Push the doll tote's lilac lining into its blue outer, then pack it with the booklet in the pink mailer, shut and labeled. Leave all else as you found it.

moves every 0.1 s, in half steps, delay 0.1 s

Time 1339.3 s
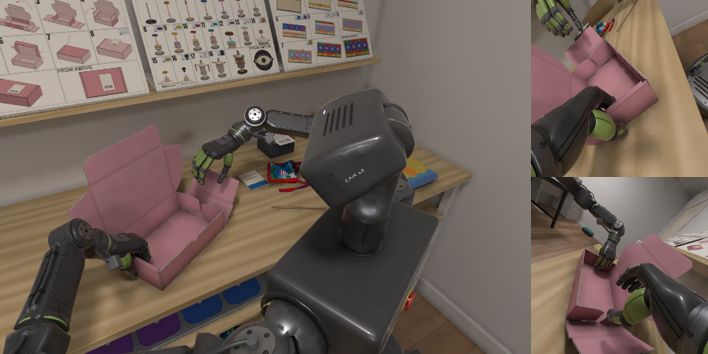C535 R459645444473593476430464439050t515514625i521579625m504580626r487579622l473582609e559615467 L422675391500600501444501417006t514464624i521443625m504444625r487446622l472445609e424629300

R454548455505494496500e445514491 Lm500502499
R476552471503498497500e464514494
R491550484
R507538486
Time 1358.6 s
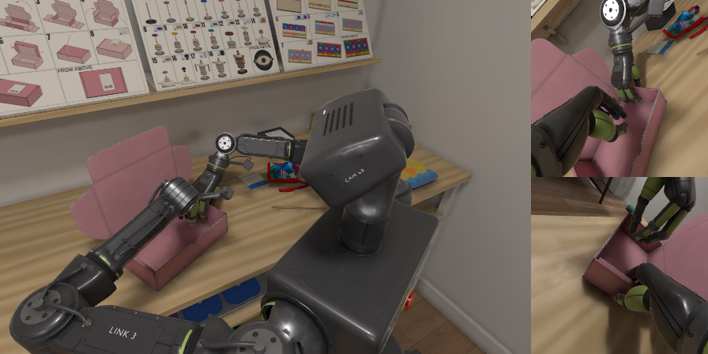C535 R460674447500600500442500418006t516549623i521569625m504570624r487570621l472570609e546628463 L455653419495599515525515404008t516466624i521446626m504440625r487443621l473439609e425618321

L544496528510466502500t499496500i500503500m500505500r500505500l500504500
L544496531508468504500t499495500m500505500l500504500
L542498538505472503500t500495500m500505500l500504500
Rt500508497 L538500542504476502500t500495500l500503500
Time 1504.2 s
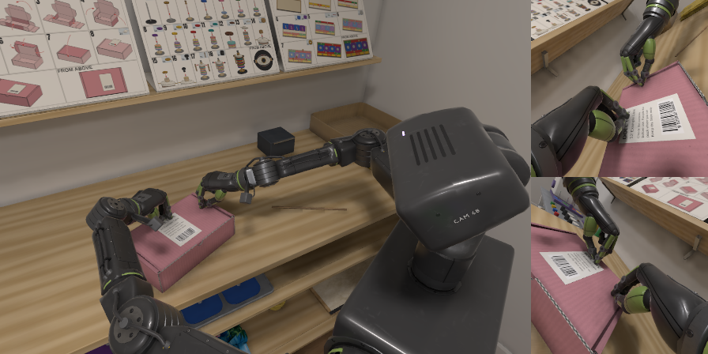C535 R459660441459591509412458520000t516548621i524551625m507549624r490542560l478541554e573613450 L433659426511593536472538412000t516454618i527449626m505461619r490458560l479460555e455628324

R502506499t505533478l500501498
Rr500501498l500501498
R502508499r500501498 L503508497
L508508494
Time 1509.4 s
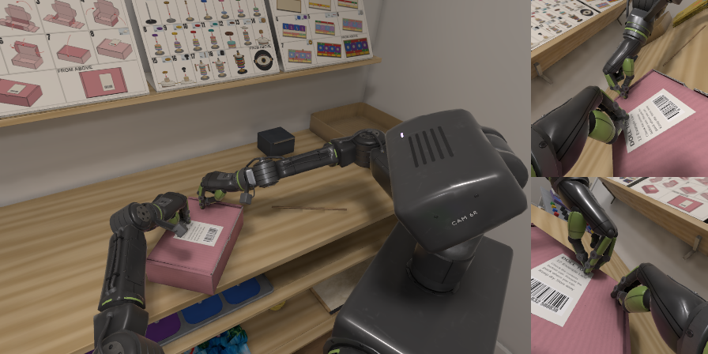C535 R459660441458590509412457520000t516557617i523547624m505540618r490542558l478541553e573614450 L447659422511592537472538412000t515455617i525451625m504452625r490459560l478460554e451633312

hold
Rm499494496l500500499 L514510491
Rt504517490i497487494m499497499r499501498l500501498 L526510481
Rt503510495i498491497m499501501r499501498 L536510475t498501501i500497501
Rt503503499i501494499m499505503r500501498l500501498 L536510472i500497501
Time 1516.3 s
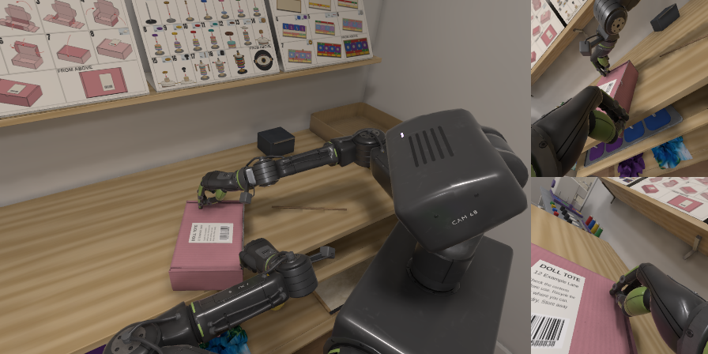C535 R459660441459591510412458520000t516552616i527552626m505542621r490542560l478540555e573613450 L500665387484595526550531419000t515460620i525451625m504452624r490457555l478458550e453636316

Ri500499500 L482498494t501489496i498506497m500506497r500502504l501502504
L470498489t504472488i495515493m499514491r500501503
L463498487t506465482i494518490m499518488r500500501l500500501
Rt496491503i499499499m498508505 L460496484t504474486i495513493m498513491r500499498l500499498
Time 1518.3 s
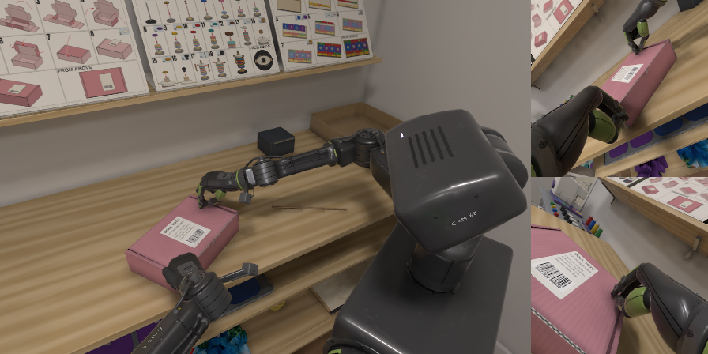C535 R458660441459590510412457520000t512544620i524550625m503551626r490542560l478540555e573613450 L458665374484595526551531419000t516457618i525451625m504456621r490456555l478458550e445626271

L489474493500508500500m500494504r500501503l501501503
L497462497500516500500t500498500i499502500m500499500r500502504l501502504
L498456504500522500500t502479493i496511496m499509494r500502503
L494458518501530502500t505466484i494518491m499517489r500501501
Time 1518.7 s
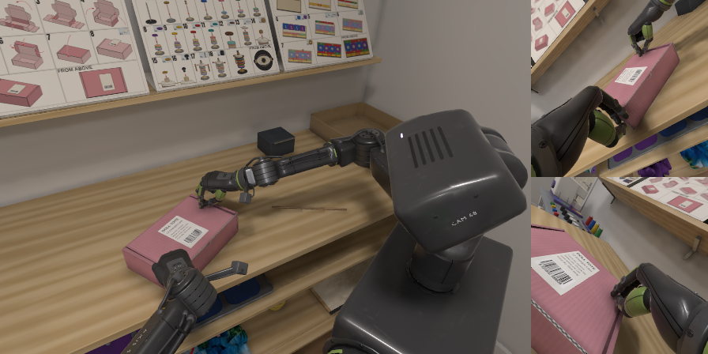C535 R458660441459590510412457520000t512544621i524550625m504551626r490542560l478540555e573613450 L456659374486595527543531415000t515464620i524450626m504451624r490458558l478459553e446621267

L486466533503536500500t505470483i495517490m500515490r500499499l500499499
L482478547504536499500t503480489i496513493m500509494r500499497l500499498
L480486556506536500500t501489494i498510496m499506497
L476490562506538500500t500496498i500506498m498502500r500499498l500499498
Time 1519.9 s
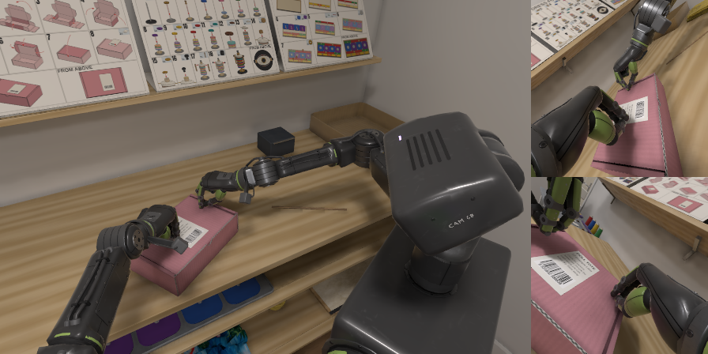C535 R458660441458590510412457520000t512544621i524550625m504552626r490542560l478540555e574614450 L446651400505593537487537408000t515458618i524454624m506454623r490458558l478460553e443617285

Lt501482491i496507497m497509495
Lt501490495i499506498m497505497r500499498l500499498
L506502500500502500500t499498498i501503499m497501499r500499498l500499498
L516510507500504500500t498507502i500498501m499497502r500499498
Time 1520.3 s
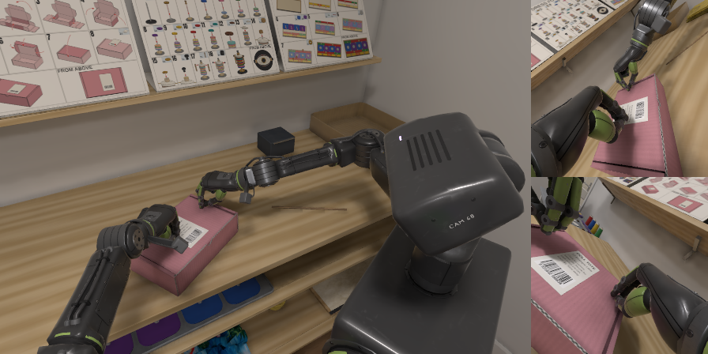C535 R458660441459590510412457520000t512544621i524550625m504552626r490542560l478540555e574614450 L446651400505593537487537408000t515456618i525453625m503455623r490457556l478458551e443617285

L526522512500506500500t499512503i501495501m502495503
L533530514500508500500r500500501l501501502
L530532511500508500500t501500500i500499500m501501499r500501504l501501503
L518528506t503480493i498507497m499510494r500502504l501501504
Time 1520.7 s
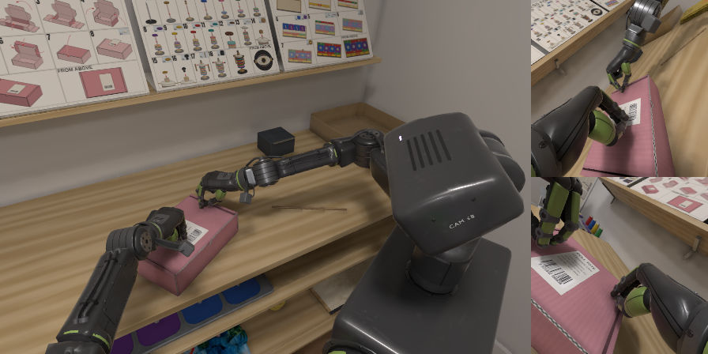C535 R458660441459590510412457520000t512544621i524550625m504552626r490542560l478540555e573614450 L451655402507593537483537409000t513466621i524452625m505450625r490457555l478458550e443619288

L507520502t505466483i496514492m498517489r500501502l501501502
Lt505470484i496512493m500513491r500499498l500500499
L497494503t503481491i498508495m501507495r500499497
L488482507t501490495i501507497m499504498l500499498
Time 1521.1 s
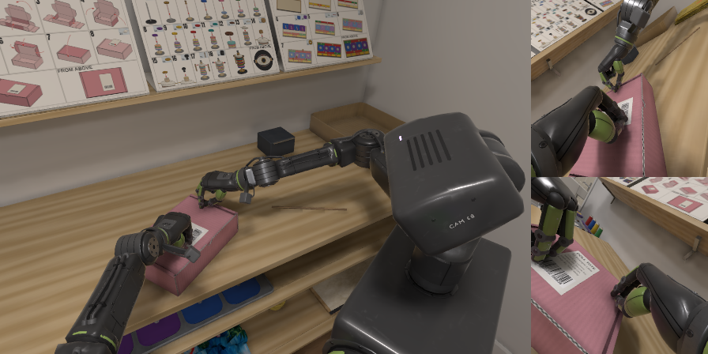C535 R458660441459590510412457520000t512544621i524550625m504552626r490542560l478540555e573614450 L453660403508593537481538409000t515457619i521453624m506455622r490458558l479459553e444622289

L475478513t499498499i500502500m498501500r499499498l500499498
L464488520t498507502i499496502m499497502r499499498l500499498
Rm500496499 L464502520t498511503i500495502m501495503
L479514512r500501501l501501501
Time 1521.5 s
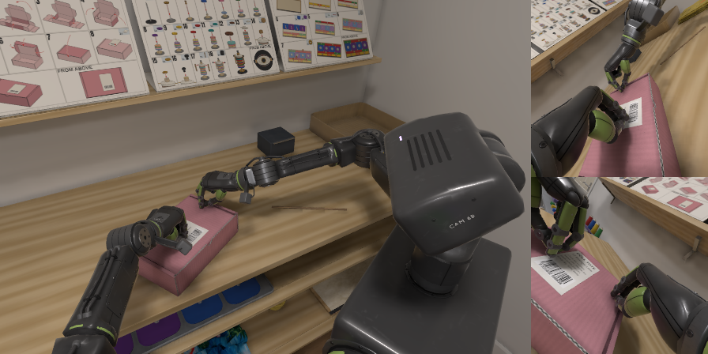C535 R458660441459590510412457520000t512544621i524550625m504552626r490542560l478540555e573614450 L447657407508593536481537409000t515459619i525451625m505453624r490457555l478458550e444623294

L491516505t500501501i499501500m500501500r500501504l501501503
Rm501497499 L497510500t503481493i496511495m499510494r500501504l501501504e500498503
Rt498500500 L496502501t505468484i494518490m498517488r500500502l501500502e500496503
L494488508t505468482i493519490m499518489r500500499l500500499e501496510
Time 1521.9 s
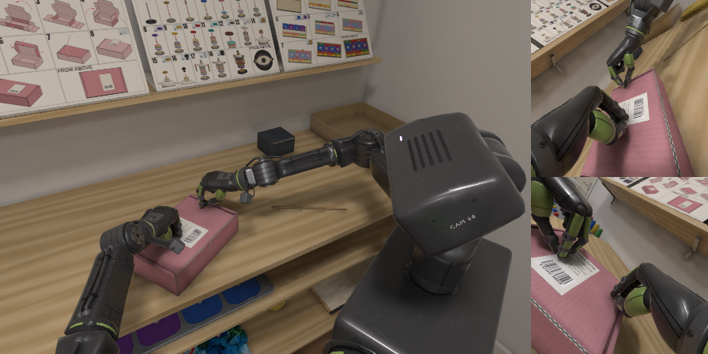C535 R458660441459590510412457520000t512544621i524550625m503551627r490542560l478540555e573614450 L444659407508593536481537409000t515461620i523453625m503454624r490458558l478459553e444624294

L483480514t505473484i495515491m500511492
L464484520t504474485i495517491m498512492r500499498
L461498519m498511491l500499499
L475512513t504473485
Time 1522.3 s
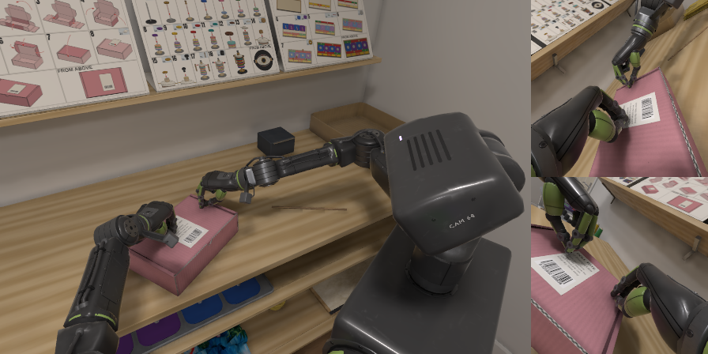C535 R459660441459590510412457520000t511544621i524550625m504551626r490542560l478540555e574614450 L440657411508593537481537409000t516456619i523453624m506457622r490458557l478459552e445624298

L488516507i495517490m498512491r500500499
L496514501t505473485i494518490
Rt499500500 L500502500t503479488i496514492m498510493r500499498l500499498
L503492503t502487493i497510495m499506496r500499498
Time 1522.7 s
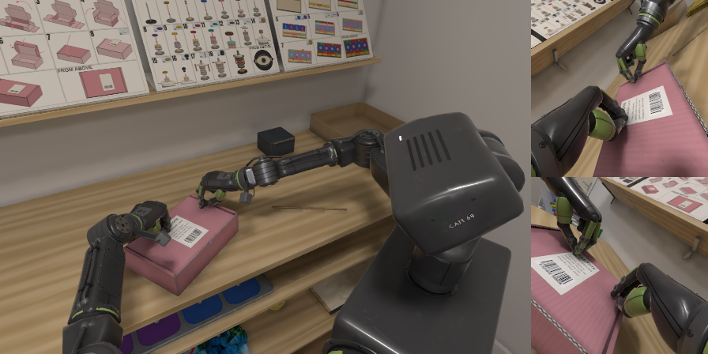C535 R459660441459590510412457520000t511544621i524550625m504551626r490542560l478540555e574614450 L436659413508593537481538409000t516454619i523452624m506456622r490457556l478458551e446626302

L511484517t500495497i499506498m499502499r500499498l500499498
L522482536t499503500i500503500m498499501r500499498l500499498
L530488548t497511502i500498501m499495503e510484543
L530498548t498510503m500495503r500500502l501501502
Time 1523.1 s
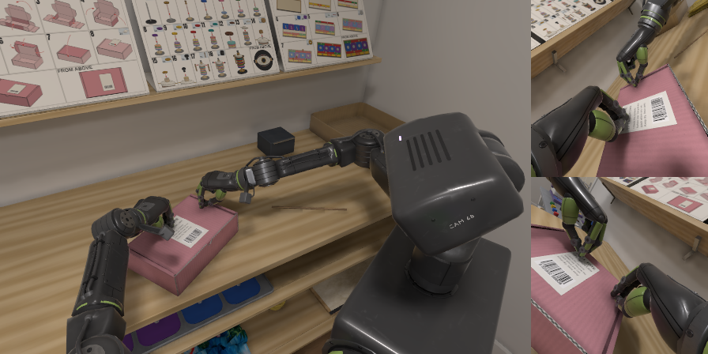C535 R458660441459590510412457520000t512544621i524550625m504551626r490542560l478540555e574614450 L438657417508593537481537409000t516456619i525451625m505455623r490456554l477457548e447625306

L521502534r500501504l501502504
L511502517t500498500i500501500m500501500r500502505l501503505
Lt503479492i497509496m499510494r500502504l501502504
L500498497t505466482i495517491m498517488r500501501l501501501
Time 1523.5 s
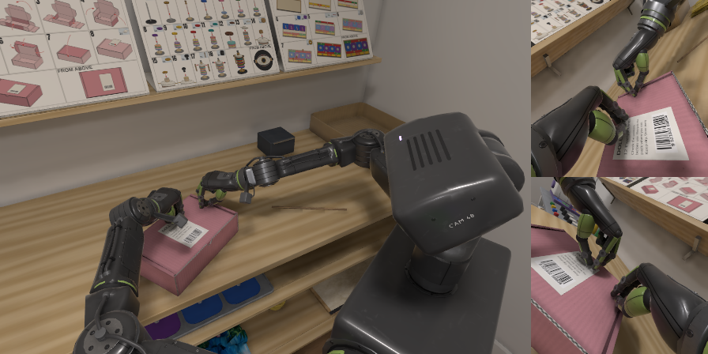C535 R458660441458590510412457520000t512544621i524550625m504551626r490542560l478540555e574614450 L443658425508593536481537409000t514463621i524452625m505451625r490458558l478459552e449623313

Lm500514490r499499498l500499499
L502502499t503483491i497511494m501508495r500499497l500499498
L501512502t501491495i500508496m499505497l500499498
L501514502t500498498i502505498m498500500r500499498l500499498
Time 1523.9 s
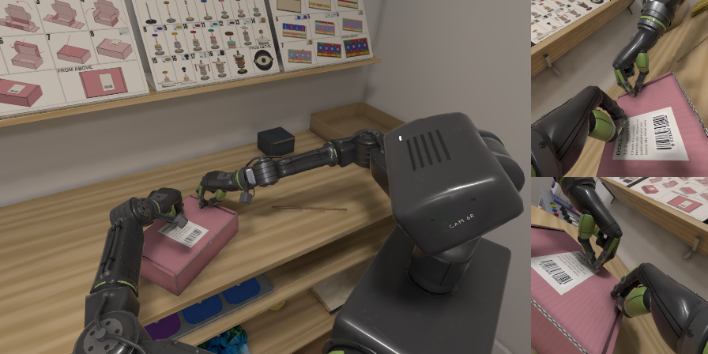C535 R459660441458590510412457520000t512544621i524550625m504551626r490542560l478540555e574614450 L443658425508593537481537409000t515455619i520451625m506456622r490457557l478459552e449623313

Lt499507501i504501500m499496502r499499498l500499498
L505498496t499512503i501497502m501494504
L514486491r500500501l501501501
Rm500498499 L525482487t498507502r500501503l501501503
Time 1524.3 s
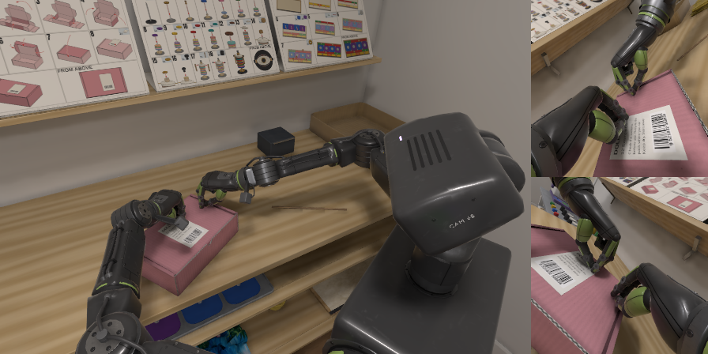C535 R458660441458590510412457520000t512544621i524550625m504551626r490542560l478540555e574614450 L444659425508593537482537409000t515462620i525449626m504452624r490457555l478458550e449624312

Rt499500499 L538488476t501489497i498507498m500506497r500502504l501502504
L539500475t504472488i495515493m499514491
Rt501513495i498493497m500491496 L524512485t506465481i494519489m499517487r500499500l501500500
Rt504528486i496486493m499484490 L510516494t504473485i495514492m498513490r500499498l500499498
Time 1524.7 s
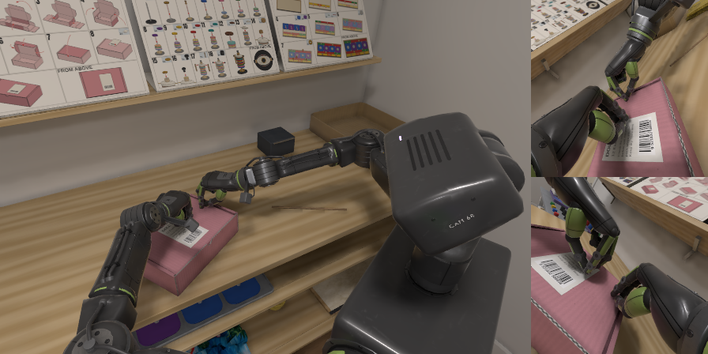C535 R459660441459590510412457520000t512544620i524550625m504551626r490542560l478540555e574614450 L450658421507593537482537409000t515458619i524454624m505454624r490459559l478460553e447622307

Rt506535479i495482490m500479486r500500498l501500498 L503512497t502482490i497509495m497509494r500499497
Rt507534479r500501497l501501498 L506500498t501490495i499506497m497505497l500499498
Rt507533480i498484491l500501498 L510488494t499498499i499501500m497501500r500499498l500499498e497484497
Rt507532480r500501498l500501498 L521480488t498507502i499496502m498498502r500499498l500499498
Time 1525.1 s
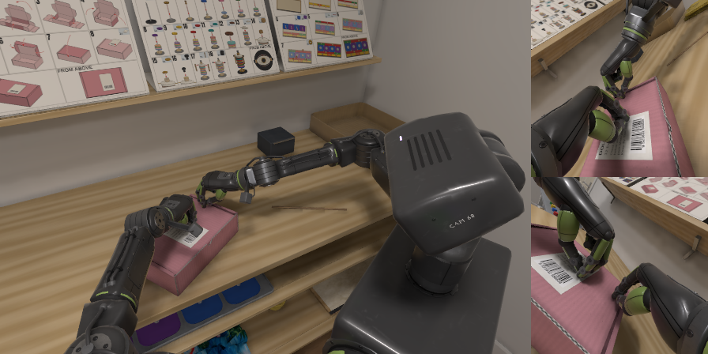C535 R459660441459591510412457520000t512549620i521545623m507553627r490542558l479541553e574614450 L452660420508593537481537409000t515455618i525454624m504454623r490457556l478458551e446621306

Rt506526484i498489494m496481488r500501498 L534484479t499512503i500495502m502495503
Rt505519489i499493496m497485491r499501498l500501498 L539498475i500497501r500500501l501501502
Rt504511494i501496499m496489495r499501498l500501498 L529508481t500500501i499502499m501501499r500501504l501502504
Rt503502498i502500501m495493497r500501498 L515514490t503480493i497511495m499510494
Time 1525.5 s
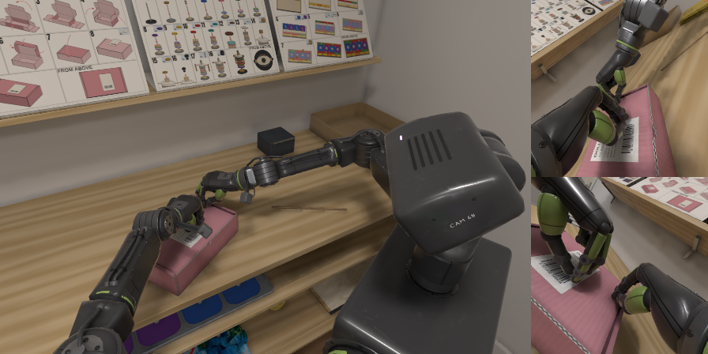C535 R459660441459591510412458520000t514550620i524545623m510554627r490543556l478542551e574614450 L459658416507593537481537409001t514466621i525449626m505450625r490457556l478458551e445618302

Rt501493500i500505502m497497499r500501498l500501498 L506516498t505466483i495518491m498517489
Rt502493501r500499500l500500501 L500504497t505471484m500514491r500500498l500499499
Ri500503501r500498503l501498503 L496484493t503483492i497510495m500507496l500499498
Rt501497501m500498500r500498504l501498504 L486468480498494501500t501491495i500508496m499504498r500499498
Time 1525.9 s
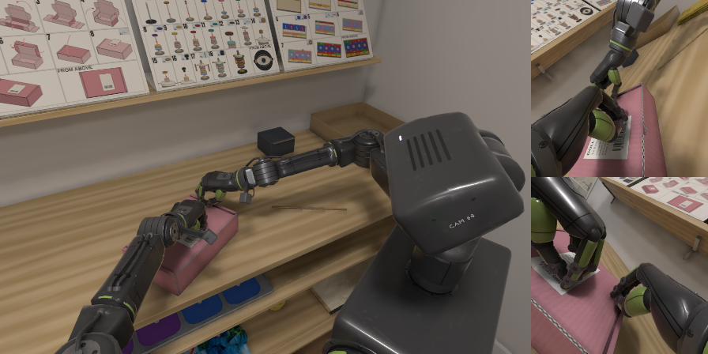C535 R458660441459590510412457520000t513546619i524548625m505553626r490544554l478543549e573614450 L460660415508593537482537409000t515455618i522452625m505456622r490458558l478459553e445619301

Rt501498501r500499504 L467456457496488501500t499499499i500504499m498500501r500499498l500499498e489460459
Rt501504499i499497499m500495498l501499502 L450452437494482500500t497508501i499497501m498496502r500499498l500499498e492456444
Rt503520491i497489495m500487493 L442452428494480500500t498512503i500496501m500494503e495460431
Rt506532481i495483491m499480487 L448458432493480501500i500497501r500500501l501501501
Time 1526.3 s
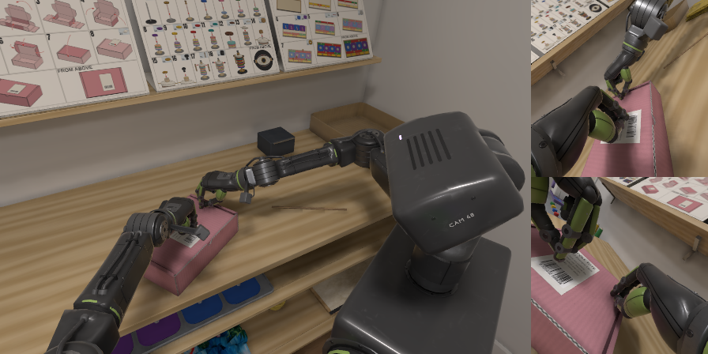C535 R458660441458590510412457520000t514544620i525550625m505553627r490542559l478541553e574614450 L453652407504594535489535407000t516457619i525452625m504455623r490457555l478458550e444612293

Rt505526484i495486493m500482489r500501497l500501498 L459464448493484501500r500501503l501501503
Rt503515491i498491496m500488493 L476480468496490501500t501488496i499503498m500506497r500502504l501501504
Rt502507495i502493498m499492496l500501498 L490490485t504472488i495514493m499514492
Rt499499498i502497499m498497499r500501498l500501498 Lt506465481i494518490m499517488r499500500l500500501
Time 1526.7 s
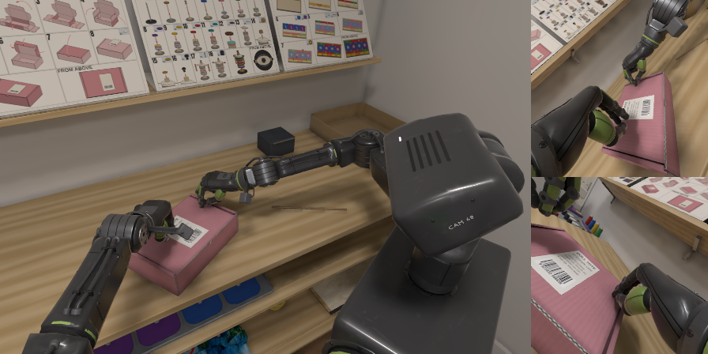C535 R458660441459591510412458520000t516551618i523550625m507550624r490543557l478541552e574614450 L443645396500595531500531405000t514464621i524451625m504452624r490458558l479459552e444607282

Rt496491501i499503501m497501501r500501498 Lt504477488i496511494m498512492r500499497l500499498
Ri500504501r500500499 L501498502t501485493i497506497m497508495
R503504500t498490502i501505501m500503502r500500501l500500501 L500496500t501490495i501504498m497504497r500500499l500500499
R503500500t498480504i503515503m500518504r500499502 L498494494500498500500t499508502i505491503m498487503r500502503l500500501
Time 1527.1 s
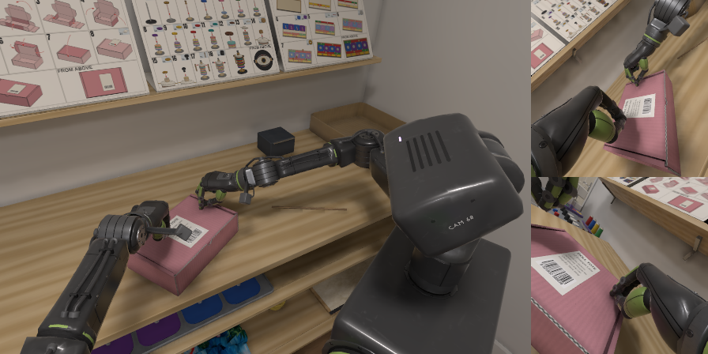C535 R458660441459591510412458520000t516546618i526551626m505549624r490543556l478542550e573614450 L443645395500595531501531405000t515457619i522452624m507454623r490458556l478458552e444606281

R503494500t498468503i501531503m500529504r500498505l501498505 L493490488500496500500t498533504i504464505m500467505r500502507l501502505
R503486500t499462502i500530501m501535500r500498508l501497507 L489486481500496500500t499540504i504459503m500458504r500501505l501502507
R504482499t500464502i499521499 L487482475500494500500t500532501i501474499m500471500
R504480499t501471501i497511498m501513498r500499504l500499504 L485478473500492500500t500515500i497490498m500486498r500500502l500501503
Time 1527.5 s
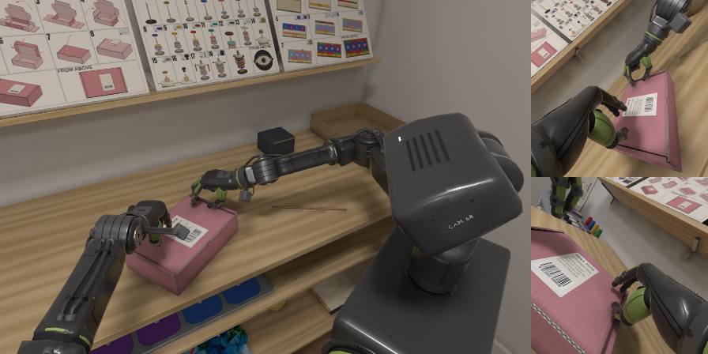C535 R458657441459591509412458520049t514518621i528582628m505582627r490541563l479539557e574612450 L440643392499595531503531405057t514489623i527417629m505417628r490460562l479460557e444606278

R504480499t502479500i497506498m501504499r500500502 L484478474500492500500t500505500i497494497
R507476499500502500500t502487500r500500502 L482480473500492500500t501500501i498496498r500500502
R514468501t500500501i499501499 L484480472500492500500m500500499r500500502
R524464503501504502500t499508502 L484478472500492500500
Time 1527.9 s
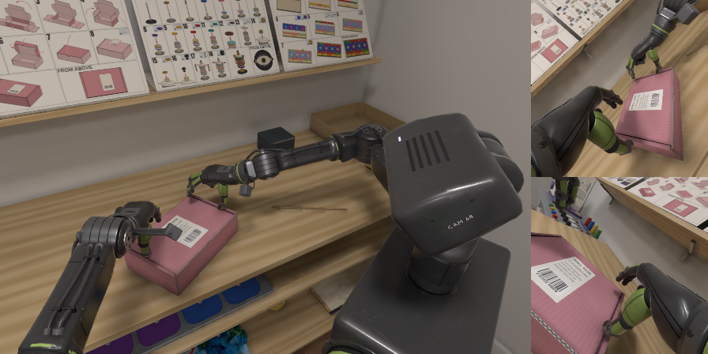C535 R459654441459591509411458521081t516493622i525590626m506590626r490541566l478539559e574610450 L437639387497595531509531405073t514498623i524410626m506410626r490460564l479461559e444605274

R532462507500506500500t499510501 L484478472500492500500t500499500
R539458509500506500500 L484478472500492500500i500501500e506486479
R542458509500506500500t500504501i499500500 L482478473500492500500t500499500i500501499m501501499
R542458509500508500500e537476500 L484478474500492500500m501501500
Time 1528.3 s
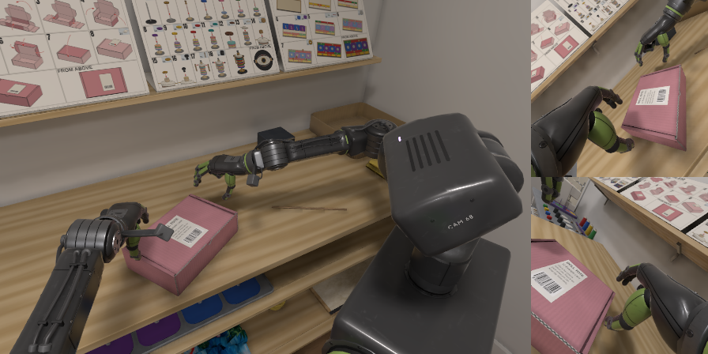C535 R466644443459591512413458524072t515503624i524590626m506590626r490541566l478539559e583606451 L432634380495595531515531406071t515496624i524410626m506410626r490460566l479461559e446602267

R542458509500508500500 L482480473500492500500
R542458509500508500500 L484480472500492500500
R542460509500508500500 L484480472500492500500
R542458509500506500500 L482478473500492500500
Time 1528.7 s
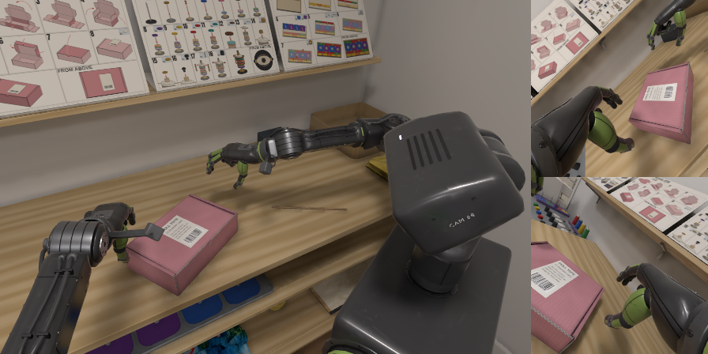C535 R475636446460590514415457530071t515504625i523590626m506590626r490541566l478539559e592602450 L428630374493595531521531407070t515496624i524411625m506411626r490460566l479461559e447601262

R542458509499506498500 L482480473500492500500
R540460508499506498500 L484480474500494500500
R534466506502506499500 L486482478498494501500
R524476506 L491486484
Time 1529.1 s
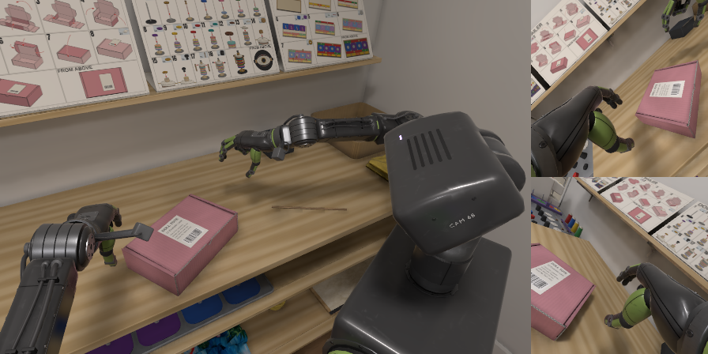C535 R484627448461591515416458534071t515504625i523590626m506590626r490541566l478539559e599600449 L424626369492595530526531409070t515496624i524411625m506411626r490460566l479461559e449601258

R515486503500502500500 L497492490500498500500
hold
R502496499
hold
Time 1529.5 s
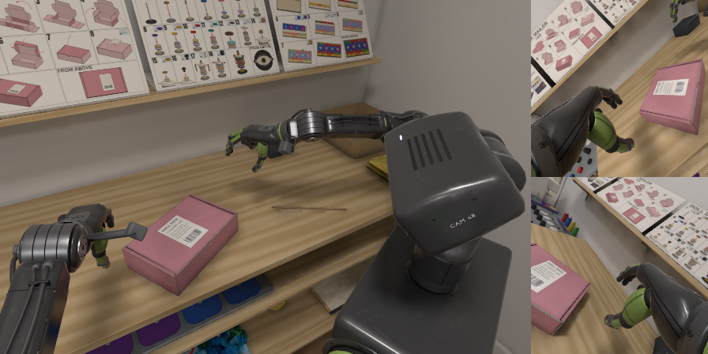C535 R487625448461591516416458535071t515504625i523590626m506590626r490541566l478539559e601600449 L423625367491595530527531409070t515496624i524411625m506411626r490460566l479461559e449601258

hold
hold
hold
hold
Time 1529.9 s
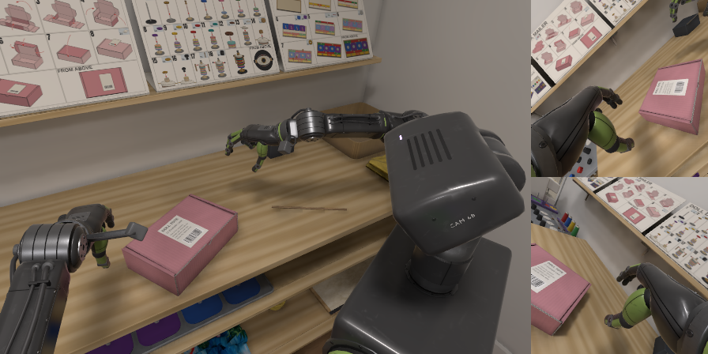C535 R487625448461591516416458535071t515504625i523590626m506590626r490541566l478539559e601600449 L423625367491595530527531409070t515496624i524411625m506411626r490460566l479461559e449601258

hold
hold
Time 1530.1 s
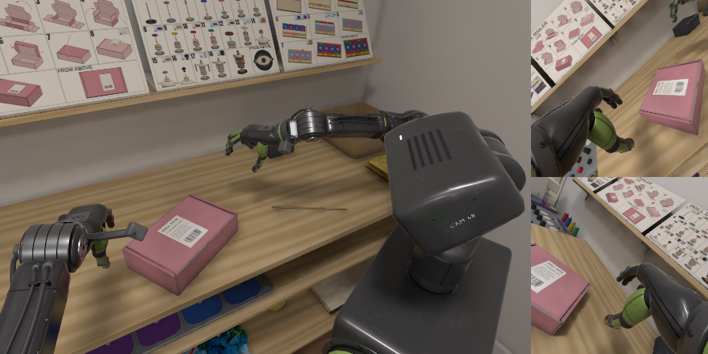C535 R487625448461591516416458535071t515504625i523590626m506590626r490541566l478539559e601600449 L423625367491595530527531409070t515496624i524411625m506411626r490460566l479461559e449601258

hold
hold
hold
hold
hold
L503496500
hold
hold
L502498499
done
